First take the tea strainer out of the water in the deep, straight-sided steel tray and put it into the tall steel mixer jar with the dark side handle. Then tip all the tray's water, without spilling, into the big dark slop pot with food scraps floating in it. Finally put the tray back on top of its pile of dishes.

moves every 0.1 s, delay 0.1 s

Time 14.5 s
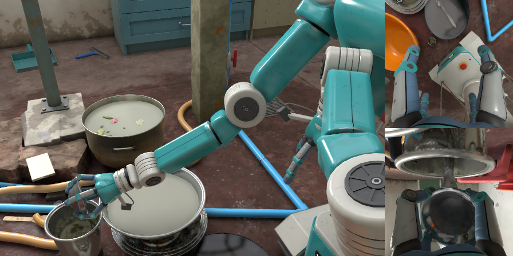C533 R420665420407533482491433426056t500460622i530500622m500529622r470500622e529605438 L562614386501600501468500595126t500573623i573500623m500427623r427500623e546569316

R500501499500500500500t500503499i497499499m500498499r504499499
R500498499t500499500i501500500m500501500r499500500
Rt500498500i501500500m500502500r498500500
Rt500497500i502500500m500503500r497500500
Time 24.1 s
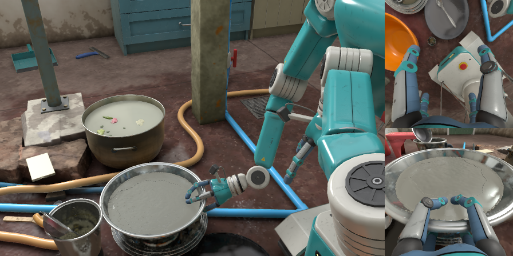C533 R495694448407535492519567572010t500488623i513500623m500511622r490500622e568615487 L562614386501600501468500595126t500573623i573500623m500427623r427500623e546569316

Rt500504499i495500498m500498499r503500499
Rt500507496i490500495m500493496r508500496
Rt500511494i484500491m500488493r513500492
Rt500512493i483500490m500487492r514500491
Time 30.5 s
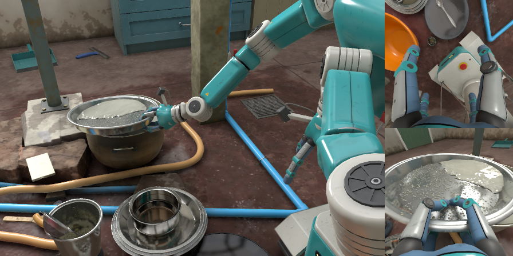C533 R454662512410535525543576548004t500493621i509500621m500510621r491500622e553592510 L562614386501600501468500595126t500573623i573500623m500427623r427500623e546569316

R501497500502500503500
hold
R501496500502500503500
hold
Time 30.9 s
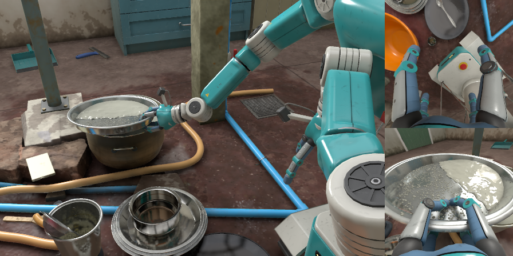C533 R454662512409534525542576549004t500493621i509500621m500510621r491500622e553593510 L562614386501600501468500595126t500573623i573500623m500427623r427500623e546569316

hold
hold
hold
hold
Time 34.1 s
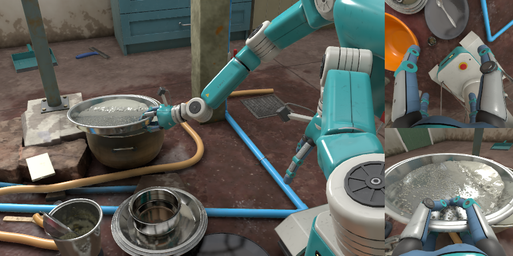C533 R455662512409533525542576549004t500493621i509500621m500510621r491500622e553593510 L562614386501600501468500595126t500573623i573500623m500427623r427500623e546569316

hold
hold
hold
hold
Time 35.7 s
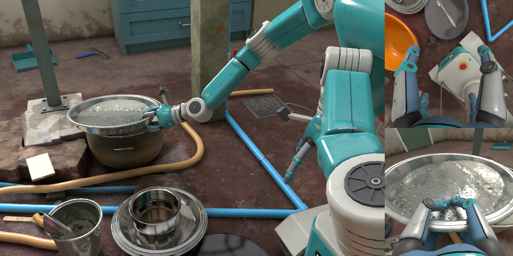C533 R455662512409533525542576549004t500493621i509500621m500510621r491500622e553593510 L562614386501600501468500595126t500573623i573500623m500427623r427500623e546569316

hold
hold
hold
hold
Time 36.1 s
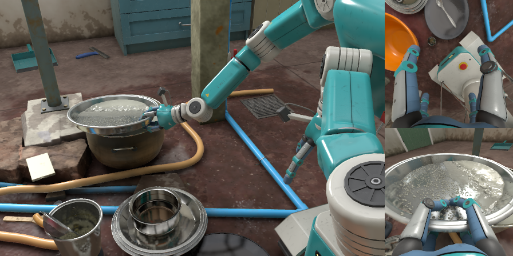C533 R455662512409533525542576549004t500493621i509500621m500510621r491500622e553593510 L562614386501600501468500595126t500573623i573500623m500427623r427500623e546569316

hold
hold
hold
hold
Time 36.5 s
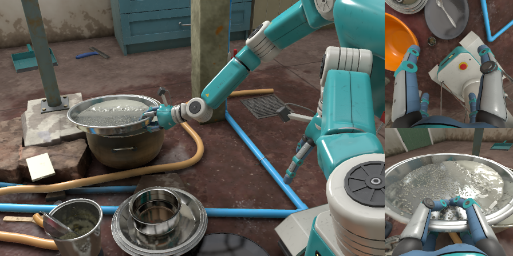C533 R455662512409533525542576549004t500493621i509500621m500510621r491500622e553593510 L562614386501600501468500595126t500573623i573500623m500427623r427500623e546569316

hold
hold
hold
hold
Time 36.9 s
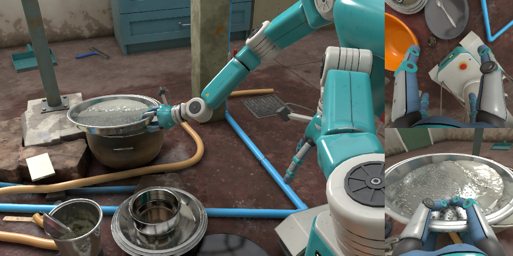C533 R455662512409533525542576549004t500493621i509500621m500510621r491500622e553593510 L562614386501600501468500595126t500573623i573500623m500427623r427500623e546569316

hold
R500494500500500503500
R500492501498500503500
R500490501495500504500
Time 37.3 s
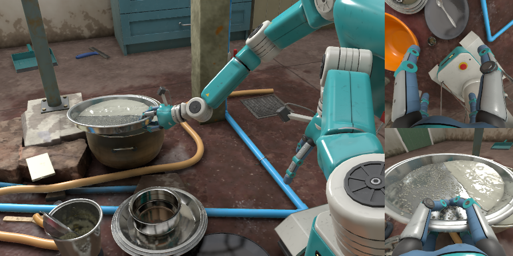C533 R454661512409533525541577548004t500493621i509500621m500510621r491500622e554592510 L562614386501600501468500595126t500573623i573500623m500427623r427500623e546569316

R501488500493500505500
R501487500492500505500
R500486502492500504500
R500488502492500504500
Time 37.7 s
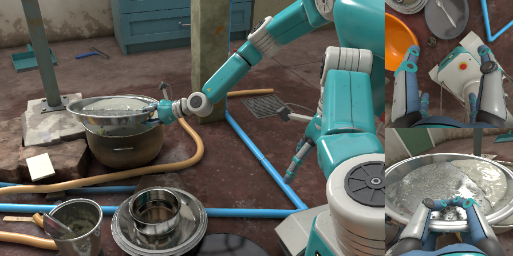C533 R455658512408533520539584538004t500493621i509500621m500510621r491500622e555590513 L562614386501600501468500595126t500573623i573500623m500427623r427500623e546569316

R501488502493501504500
R502490502494500504500
R500489503494500504500
R501490503494500503500
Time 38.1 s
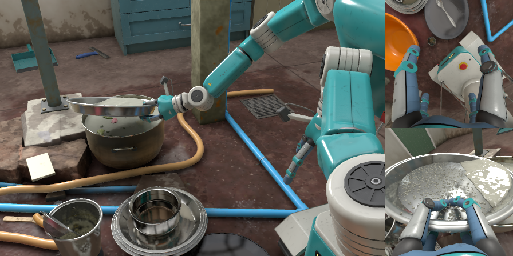C533 R455654513407533516536589526004t500493621i509500621m500510621r491500622e557588515 L562614386501600501468500595126t500573623i573500623m500427623r427500623e546569316

R501489503494500503500
R501489503495500503500
R501490503495500503500
R501488504495500503500
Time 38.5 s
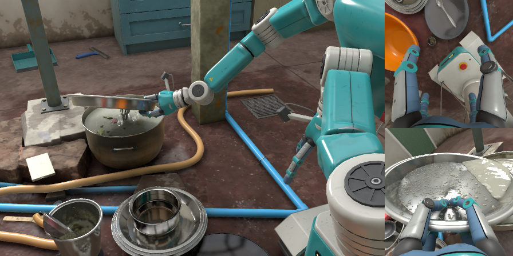C533 R455651514407533513535592516004t500493621i509500621m500510621r491500622e558585517 L562614386501600501468500595126t500573623i573500623m500427623r427500623e546569316

R501488504495500503500
R501489504495500503500
R501490503495500502500
R502489504495500502500
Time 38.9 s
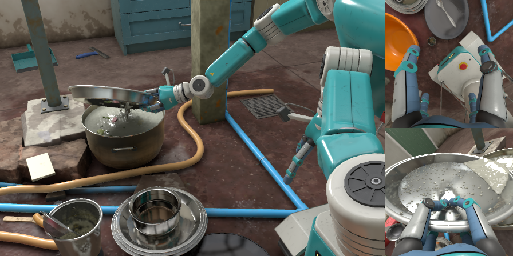C533 R455647516406533509534594507004t500493621i509500621m500510621r491500622e560583519 L562614386501600501468500595126t500573623i573500623m500427623r427500623e546569316

R501489505495501503500
R501489505495501503500
R501489505494500503500
R501489506493500503500
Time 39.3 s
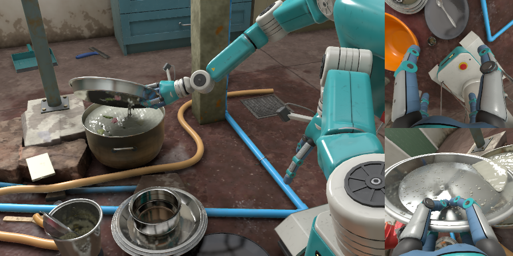C533 R455644518406532507532595498004t500493621i509500621m500510621r491500622e562581521 L562614386501600501468500595126t500573623i573500623m500427623r427500623e546569316

R502490506493500503500
R502489507493500503500
R502488508493500502500
R502487509492500502500
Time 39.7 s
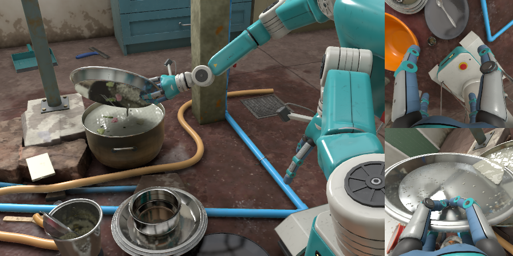C533 R456640521405531503530594487004t500493621i509500621m500510621r491500622e564579522 L562614386501600501468500595126t500573623i573500623m500427623r427500623e546569316

R502486510491500503500
R502485511490501503500
R502483512490501504500
R502484512490500504500
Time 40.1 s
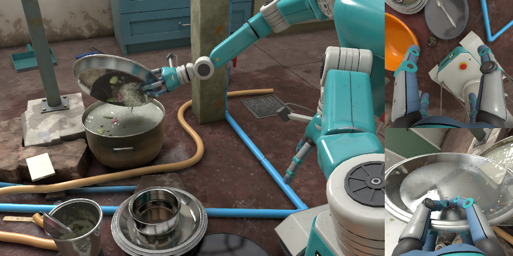C533 R456635525404529499529592473003t500493620i509500621m500510621r490500622e565575524 L562614386501600501468500595126t500573623i573500623m500427623r427500623e546569316

R502484513489500503500
R503484515488500503500
R503484517487500504500
R503485519486501504500
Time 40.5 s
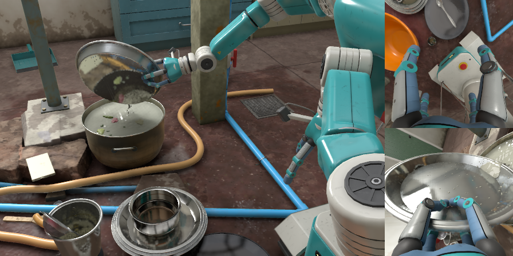C533 R457629531404526493526587457003t500493620i509500621m500510621r490500622e562567527 L562614386501600501468500595126t500573623i573500623m500427623r427500623e546569316

R503486520486501503500
R503488522485500504500
R503489523483500504500
R504492524483501504500
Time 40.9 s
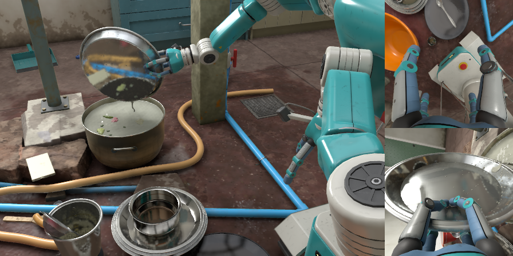C533 R459624540403520488523575439003t500493620i509500621m500510621r490500622e559563527 L562614386501600501468500595126t500573623i573500623m500427623r427500623e546569316

R504494523484501504500
R504496520486500503500
R503495515489500503500
R502497510492501503500
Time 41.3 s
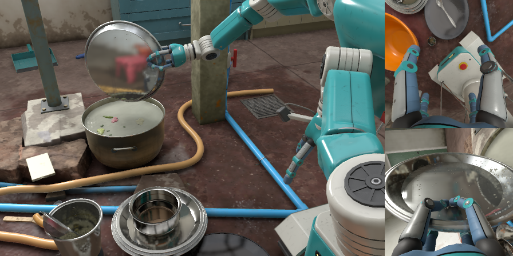C533 R460622550402514484521560423003t500493620i509500621m500510621r490500622e556567525 L562614386501600501468500595126t500573623i573500623m500427623r427500623e546569316

R501498506495501502500
R501497503
hold
hold
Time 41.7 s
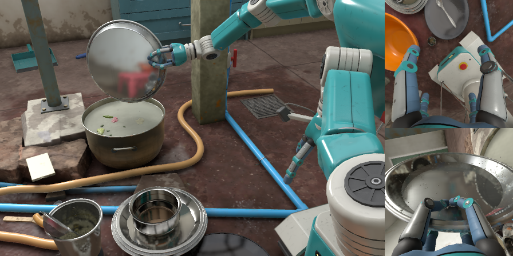C533 R461622552402512484520555419003t500493620i509500621m500510621r490500622e555570523 L562614386501600501468500595126t500573623i573500623m500427623r427500623e546569316

hold
hold
hold
hold
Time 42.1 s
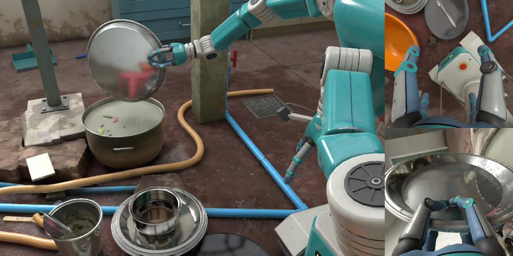C533 R461622552402512484520555419003t500493620i509500621m500510621r490500622e555570523 L562614386501600501468500595126t500573623i573500623m500427623r427500623e546569316

Rt500521484r534500469
hold
hold
R500498497502499501500
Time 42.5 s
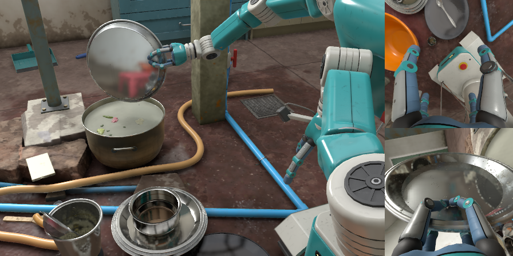C533 R461622552402512484520555419003t500493620i509500621m500510621r490500622e555570523 L562614386501600501468500595126t500573623i573500623m500427623r427500623e546569316

R499499493505499501500
R498499487510499500500
R498499481514499500500
R497499477516499499500
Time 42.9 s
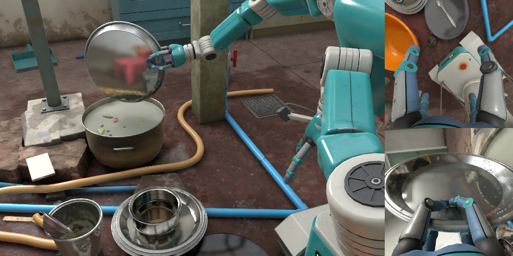C533 R460623548402515484522563426003t500493620i509500621m500510621r490500622e556567524 L562614386501600501468500595126t500573623i573500623m500427623r427500623e546569316

R497501474517499498500
R497502473518499499500
R497505474519499499500e510502502
R497510476519499498500e511511500
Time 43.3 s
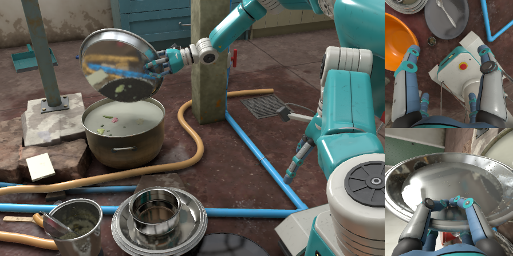C533 R458625536403523488525579445003t500493620i509500621m500510621r490500622e559562527 L562614386501600501468500595126t500573623i573500623m500427623r427500623e546569316

R497514477519499499500e510520498
R497518477519499499500e512528495
R497518477519499499500
R499516477518499499500i468500472r534500468e511530491
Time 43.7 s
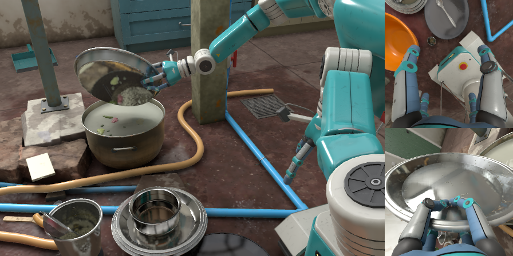C533 R456633526405529495529590469003t500493620i509500621m500510621r490500622e563569526 L562614386501600501468500595126t500573623i573500623m500427623r427500623e546569316

R501517477518499499500e504521492
R503517476519499499500
R506520475519500499500
R509522474519500499500
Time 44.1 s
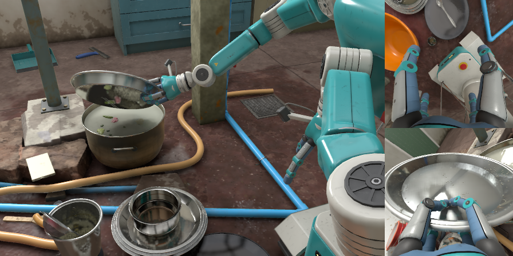C533 R457642516406533503533594494003t500493620i509500621m500510621r490500622e565579523 L562614386501600501468500595126t500573623i573500623m500427623r427500623e546569316

R509521474520499499500
R513520471520497499500
R518520467519496499500
R524517464517494500500
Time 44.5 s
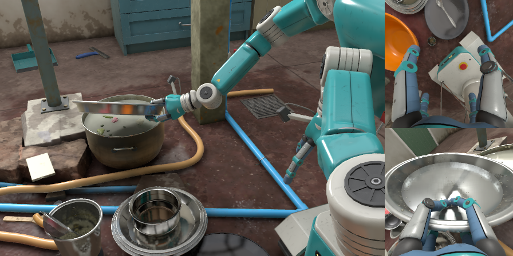C533 R462653504407535511536591521003t500493620i509500621m500510621r490500622e562584519 L562614386501600501468500595126t500573623i573500623m500427623r427500623e546569316

R529513461515491502500
R533511461513489502500
R534510460512489502500
R534509460512489502500e509509495
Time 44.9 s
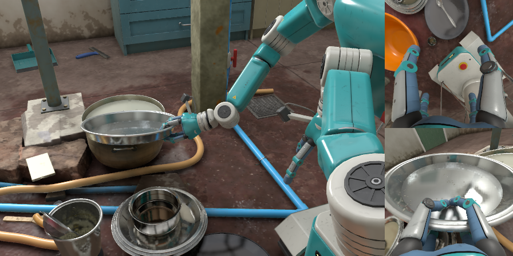C533 R475660487406533506532584545003t500493620i509500621m500510621r490500622e566590516 L562614386501600501468500595126t500573623i573500623m500427623r427500623e546569316

R535509461511489502500e509510494
R534509461511489502500
R534510461511489502500
R530514462510490502500
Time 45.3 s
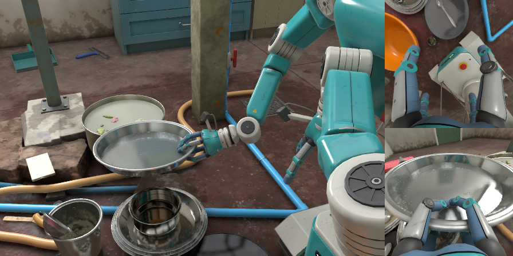C533 R490665469405532496522574563003t500493620i509500621m500510621r490500622e570595513 L562614386501600501468500595126t500573623i573500623m500427623r427500623e546569316

R524521464508492502500
R514528470506495502500
R506533476t500520485i468501472r535501467
R501533481501499501500
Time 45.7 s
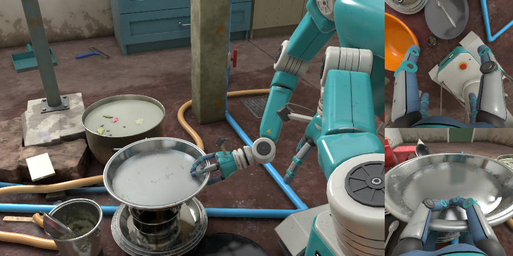C533 R499676455405531490515567573003t500493620i509500621m500510621r490500622e574605505 L562614386501600501468500595126t500573623i573500623m500427623r427500623e546569316

R498529485
R498521490
R499513495
R498508498
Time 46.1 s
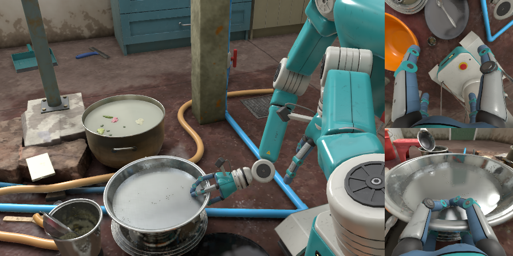C533 R498688449406531490514567573003t500493620i509500621m500510621r490500622e571613493 L562614386501600501468500595126t500573623i573500623m500427623r427500623e546569316

R498507498
R498506499
R499505500
R499502500
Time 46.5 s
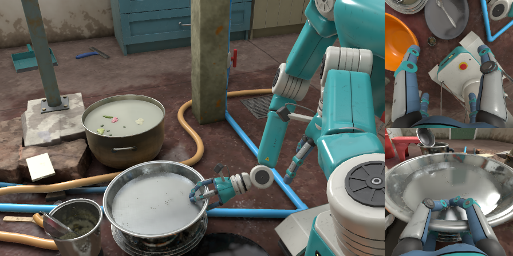C533 R497692448405531490514567573003t500493620i509500621m500510621r490500622e570615488 L562614386501600501468500595126t500573623i573500623m500427623r427500623e546569316

hold
R501499500500500500500
hold
R500499500500500499500t500518488i471501477m500471477r531501473
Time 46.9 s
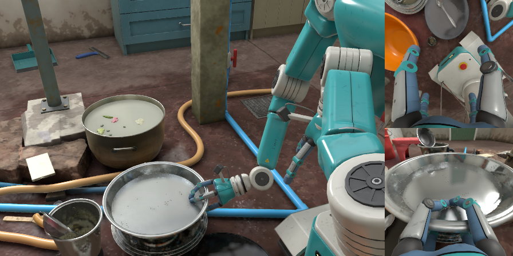C533 R497693448405530490514568572003t500493620i509500621m500510621r490500622e569616487 L562614386501600501468500595126t500573623i573500623m500427623r427500623e546569316

Rt500508496i487500492m500486492r515500491
Rt500499500i501500500m500501500r499500500
Rt500498500i502500500m500502500r498500500
R500498501501500500500t500497500i504500500m500502500r498500500
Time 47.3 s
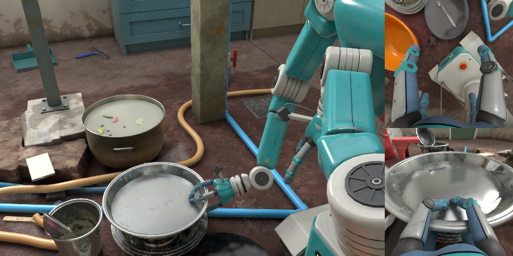C533 R497693448406531489514568572006t500492621i510500621m500512622r488500623e569616487 L562614386501600501468500595126t500573623i573500623m500427623r427500623e546569316

Rt500496500i505500500m500503499r497500499
Rt500487501i511500501m500511500r489500500
Rt500476502i519500502m500522500r477500500
Rt500472502i526500502m500528501r472500500
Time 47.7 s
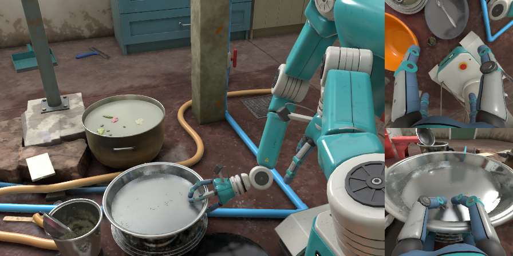C533 R497693448406531490514567573022t500483622i517500622m500519622r482500623e569616487 L562614386501600501468500595126t500573623i573500623m500427623r427500623e546569316

Rt500474501i527500501m500526501r474500500
Rm500516500
hold
hold
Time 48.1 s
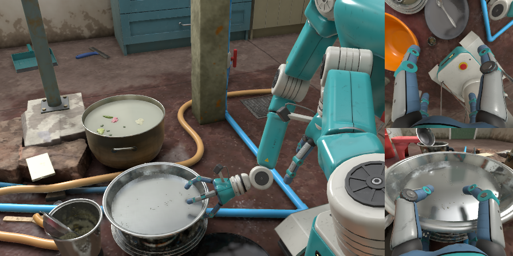C533 R497693448406531490514567573078t500454623i544500624m500546623r454500623e569616487 L562614386501600501468500595126t500573623i573500623m500427623r427500623e546569316

Rr499500500
Rm500501500
Ri501500500
hold
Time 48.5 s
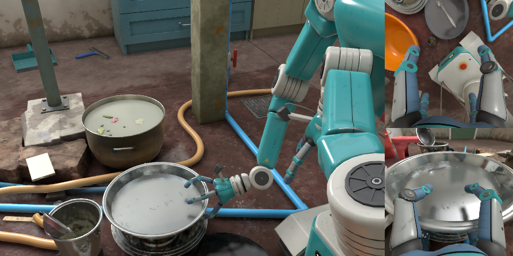C533 R497693448406531490514567573081t500453623i547500623m500547623r453500623e569616487 L562614386501600501468500595126t500573623i573500623m500427623r427500623e546569316

R503498500
R506497500
R509495501
R511494501
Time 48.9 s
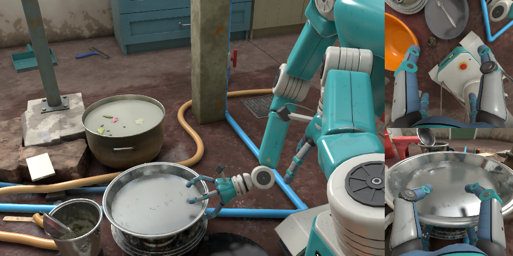C533 R499693448406531490514567573081t500453623i547500623m500547623r453500623e570616488 L562614386501600501468500595126t500573623i573500623m500427623r427500623e546569316

R516493502
R521492503
R524489503
R525487502
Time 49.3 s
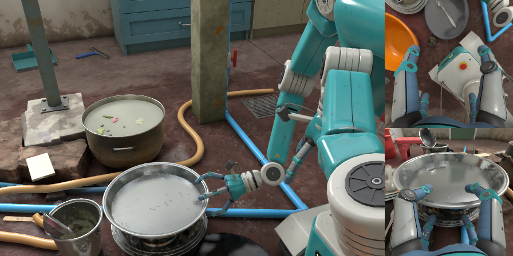C533 R506690449406531490514567573081t500453623i547500623m500547623r453500623e575614492 L562614386501600501468500595126t500573623i573500623m500427623r427500623e546569316

R523483502
R521478502
R519469502e512484521
R518462502e511481524
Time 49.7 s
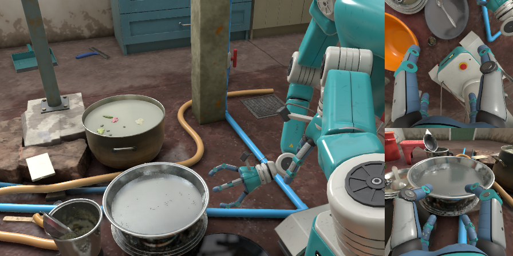C533 R516682450406532490515567573082t500453623i547500623m500547623r453500623e582610499 L562614386501600501468500595126t500573623i573500623m500427623r427500623e546569316

R516462502
R513467502
R509476501
R505484500
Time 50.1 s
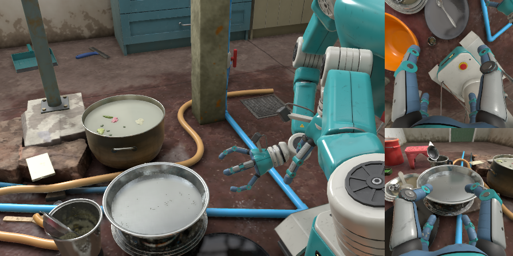C533 R523667451406532490515567573082t500453623i547500623m500547623r453500623e587602508 L562614386501600501468500595126t500573623i573500623m500427623r427500623e546569316

R502491500
hold
hold
hold
